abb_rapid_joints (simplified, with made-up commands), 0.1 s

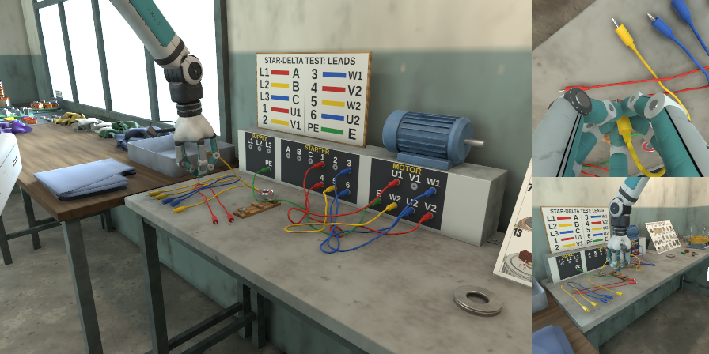R joints -30 33 106 -1 35 9, 537 271 112, 9 4 -99, 92 37 10, 8, tips 0 -9 141, 11 -3 145, 10 10 143, -9 9 143, -9 -3 145. Torso joints 701. Camera 290 -667 403, 40 86 -31, 91 -42 -1
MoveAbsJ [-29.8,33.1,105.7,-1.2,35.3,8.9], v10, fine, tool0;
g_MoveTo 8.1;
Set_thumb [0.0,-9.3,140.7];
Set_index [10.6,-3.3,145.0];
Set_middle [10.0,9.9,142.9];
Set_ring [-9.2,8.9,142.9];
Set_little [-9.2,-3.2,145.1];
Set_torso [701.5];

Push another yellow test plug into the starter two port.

MoveAbsJ [-29.4,26.1,109.7,-3.8,28.0,-6.6], v400, fine, tool0;
g_MoveTo 0.0;
Set_thumb [0.0,2.9,131.8];
Set_index [-19.8,6.6,119.5];
Set_middle [-7.6,-10.1,123.0];
Set_ring [8.5,-11.0,122.5];
Set_little [21.0,6.8,118.9];
